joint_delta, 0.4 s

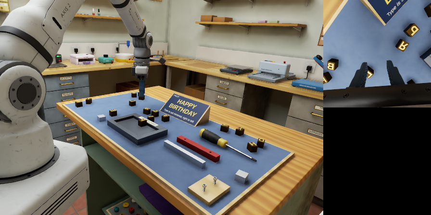R joints 4 39 92 -1 49 68, 644 -43 82, 0 -1 -100, -95 -32 1, 40. Torso joints 542. Base. Camera -251 -420 360, 90 28 -33, 32 -95 5

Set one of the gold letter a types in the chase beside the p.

R459632250503618280500 B500500500
